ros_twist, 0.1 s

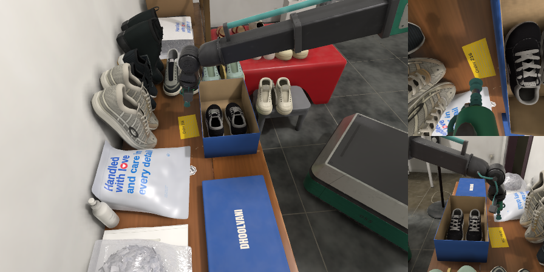R 737 499 533, 14 10 -98, -71 -68 -17, 40. Camera 238 917 1101, 46 -46 -76, -75 -66 -6

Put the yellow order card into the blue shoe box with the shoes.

twist: {linear: {x: 0.005, y: 0.022, z: -0.144}, angular: {x: -0.43, y: 0.54, z: 0.16}}
gripper: {position: 0.040}
